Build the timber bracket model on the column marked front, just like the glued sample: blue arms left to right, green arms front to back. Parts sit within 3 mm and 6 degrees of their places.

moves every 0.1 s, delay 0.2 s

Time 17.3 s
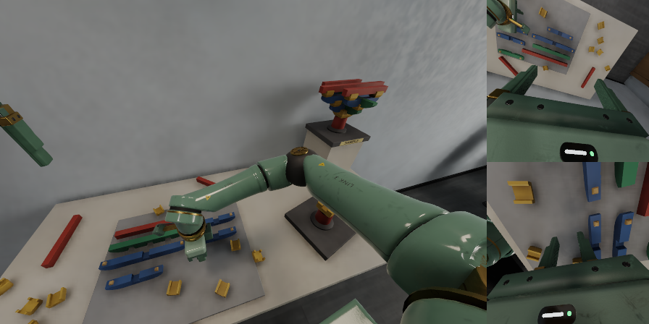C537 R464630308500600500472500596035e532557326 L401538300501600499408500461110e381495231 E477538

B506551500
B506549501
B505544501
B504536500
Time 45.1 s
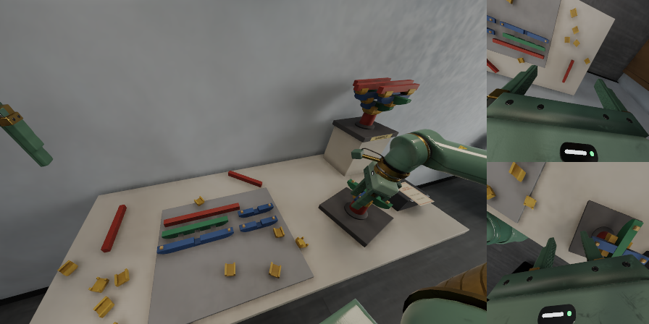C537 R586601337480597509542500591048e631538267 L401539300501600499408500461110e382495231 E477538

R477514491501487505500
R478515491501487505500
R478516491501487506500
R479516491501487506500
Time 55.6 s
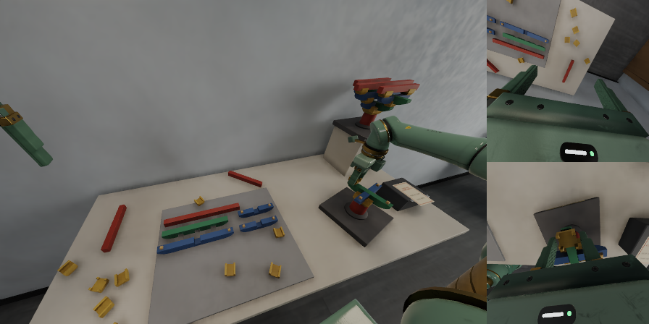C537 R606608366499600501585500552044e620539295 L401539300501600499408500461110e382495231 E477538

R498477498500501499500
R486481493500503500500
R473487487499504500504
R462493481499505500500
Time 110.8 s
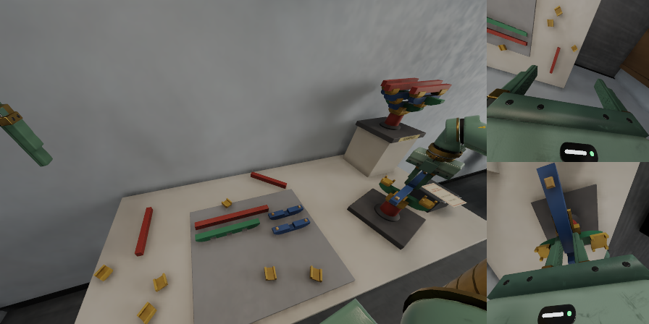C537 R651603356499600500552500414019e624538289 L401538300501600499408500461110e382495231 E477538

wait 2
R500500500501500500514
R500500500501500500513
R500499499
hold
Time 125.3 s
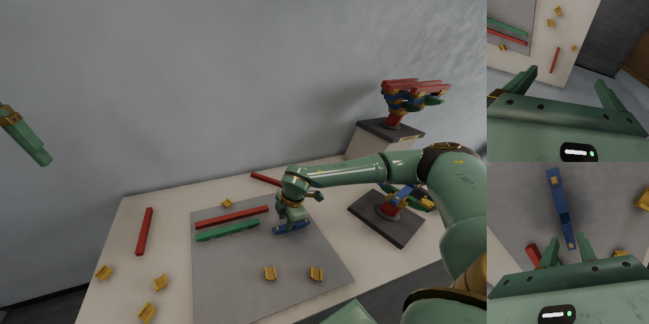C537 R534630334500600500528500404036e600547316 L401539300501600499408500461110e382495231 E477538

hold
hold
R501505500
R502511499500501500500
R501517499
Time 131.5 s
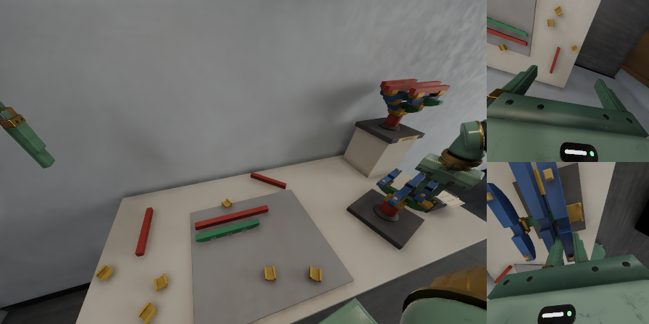C537 R643598340501600500553499415019e631541267 L401540300501600499408500461110e381496231 E477538

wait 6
R504501494
R507503489501501500500
R507504489
R505504492
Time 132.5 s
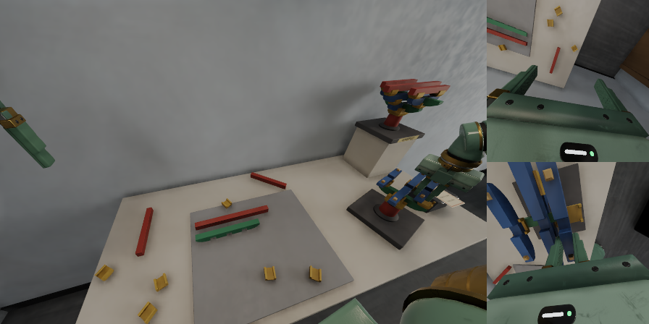C537 R643598339502600500553499415019e631541266 L401540300501600499408500461110e381496231 E477538

R502505496
R500505499
R500504500
R500504500
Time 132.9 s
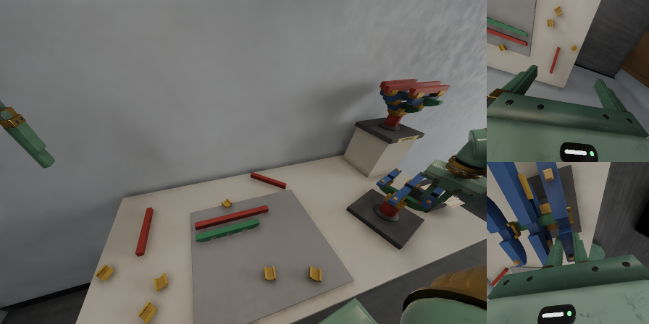C537 R646601335502600501552500415019e631542263 L401540300501600499408500461110e381496231 E477538

R500505500
R501505500
R501503500
hold
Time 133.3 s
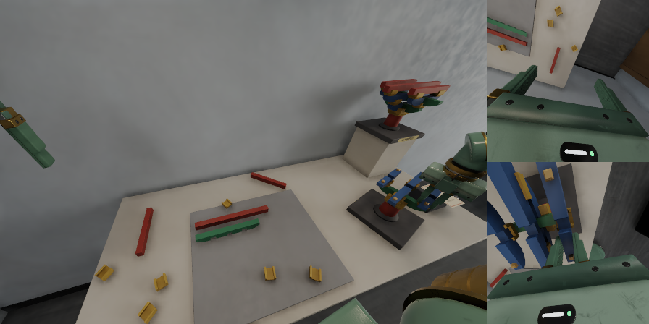C537 R646603336501600501553500415019e631542263 L401540300501600499408500461110e381496231 E477538

hold
R500500500500500500514
R500500500500500500513
hold
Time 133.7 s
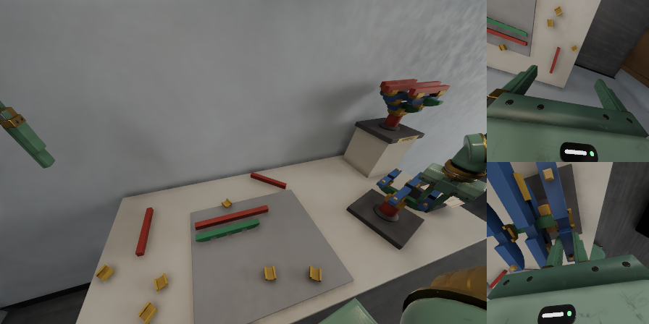C537 R646604336502600501553500415019e631542264 L401540300501600499408500461110e381496231 E477538

R500500499
R500496499
R500490500
R500483500
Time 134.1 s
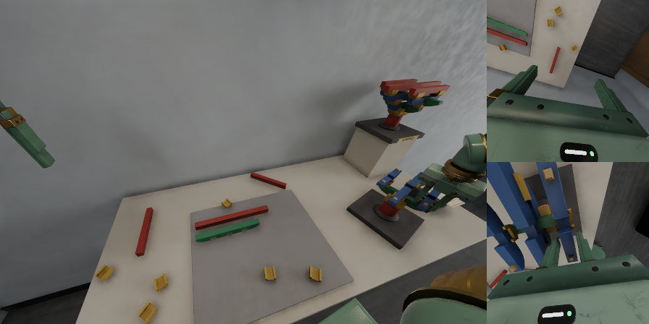C537 R646604336502600501553500415032e631542263 L401540300501600499408500461110e381496231 E477538

R500478500
R491478499500501500500e501498499
R477482499499502500500e500500498
R464487499499502500504e500500498
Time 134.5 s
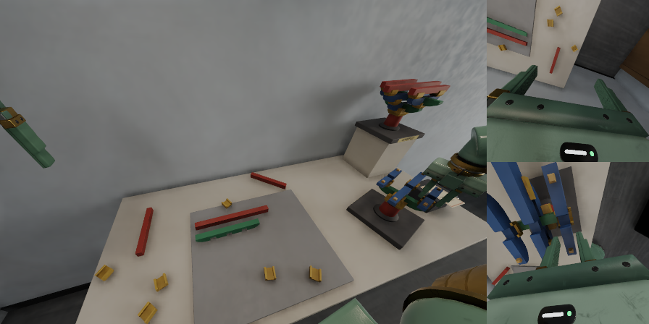C537 R646597336502600501553500415032e631540263 L401540300501600499408500461110e381496231 E477538

R453491499500502500500e500501500
R447494500500503500500e500503501
R447496499500503501500
R447499499499502501500
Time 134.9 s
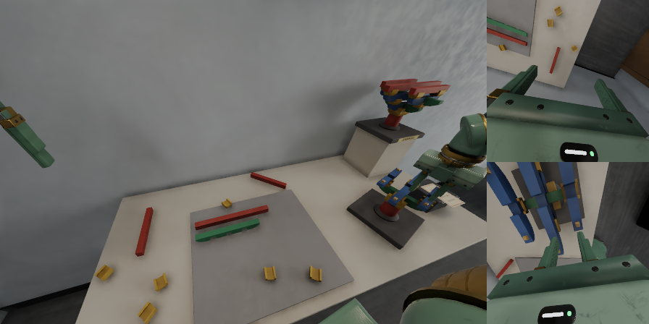C537 R631591335502600501550500413036e632540262 L401539300501600499408500461110e381495231 E477538

R446502499499502501500
R446505499500503501500
R447509499500503501500
R448513499500502501500
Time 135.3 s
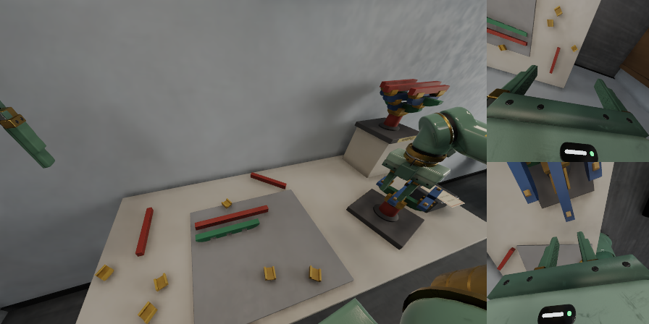C537 R608591335502600501546500411036e631541266 L401540300501600499408500461110e381496231 E477538

R448515500500502501500
R448516500500503501500
R449517500500503501500
R450518499500502501500
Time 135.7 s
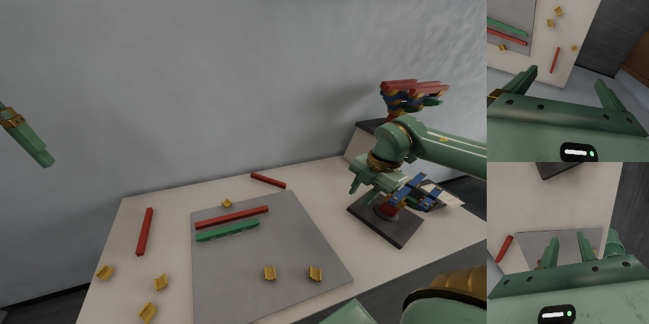C537 R585596335502600501543500410036e628540277 L401540300501600499408500461110e381496231 E477538

R450519499500502501500
R450519499500503501500
R450519500500503501500e470496542
R450518500500503501500e466496541
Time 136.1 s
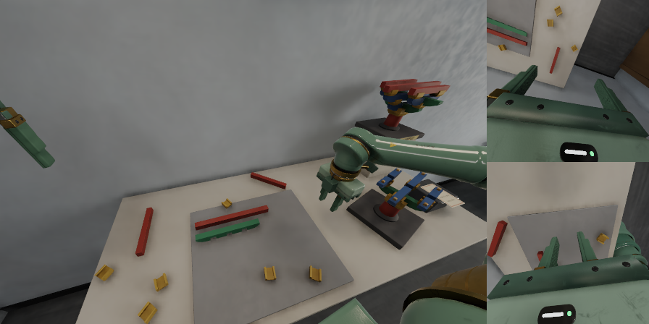C537 R562604335502600500539500408036e621538293 L401540300501600499408500461110e381496231 E477538

R451518500500503501500
R450519500500502501500
R450519500500502501500
R450519500501503501500
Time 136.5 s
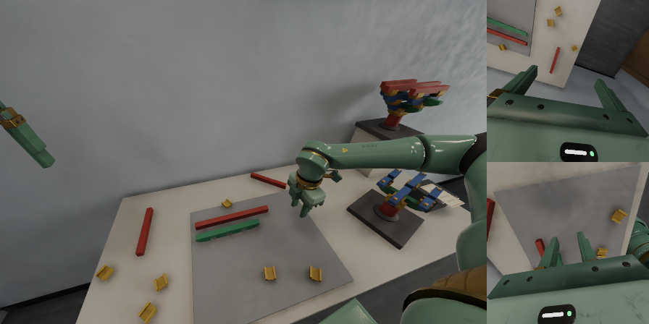C537 R541612334501600500535499406036e606538311 L401540300501600499408500461110e381496231 E477538

R449519500501503501500
R449519500500502501500
R450519500500502501500e451513517
R451518500501503501500
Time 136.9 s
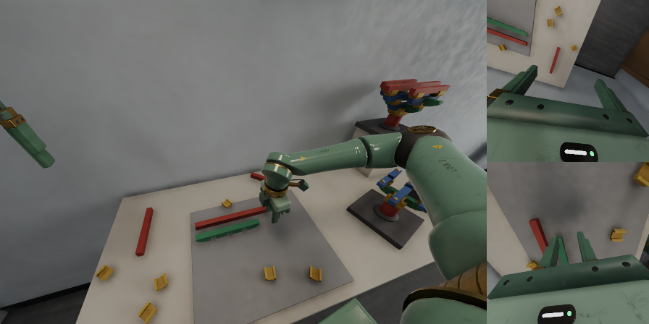C537 R518621334501600500531500405036e587543324 L401540300501600499408500461110e381496231 E477538

R454517500501503501500
R462514500
R474510500
R485505500
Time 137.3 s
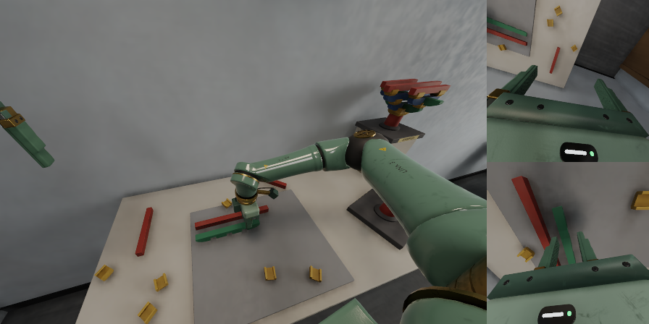C537 R497629334501600500527500404036e566549330 L401539300501600499408500461110e382495231 E477538

hold
hold
R500500500500501500500
hold
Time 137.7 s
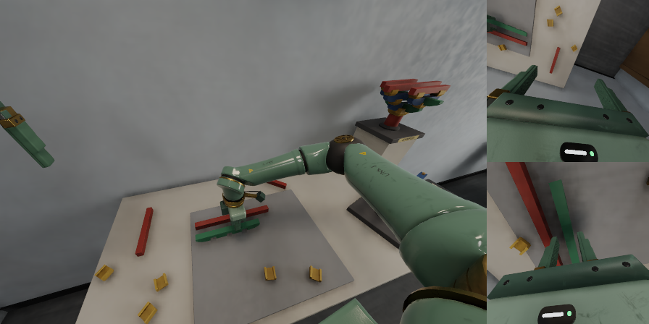C537 R490631334500600500527500404036e558551330 L401539300501600499408500461110e382495231 E477538

hold
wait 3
R501499499
hold
hold
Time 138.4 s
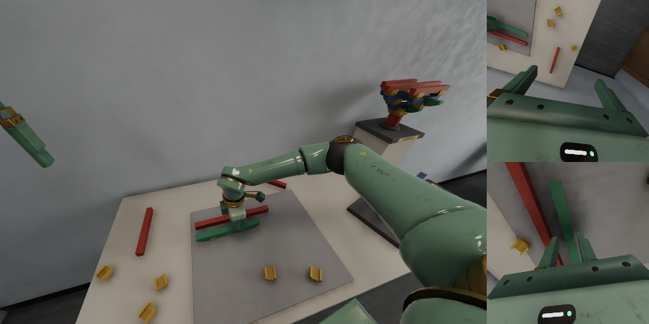C537 R490632334500600500526500403036e558551330 L401539300501600499408500461110e381495231 E477538

hold
R500505499
R500512498
R500516499
